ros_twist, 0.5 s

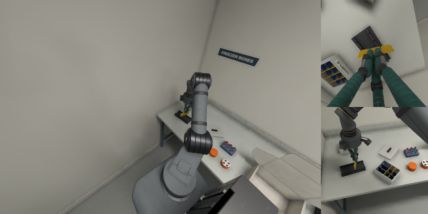R 442 -435 130, 1 -1 -100, -35 94 -1, 6. Base. Camera 8 124 861, 59 -38 -71, -54 -84 0

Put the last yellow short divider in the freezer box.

twist: {linear: {x: -0.247, y: 0.044, z: -0.003}, angular: {x: 0.00, y: 0.00, z: -0.93}}
gripper: {position: 0.000}
cmd_vel: {linear: {x: 0.000, y: 0.000}, angular: {z: 0.000}}
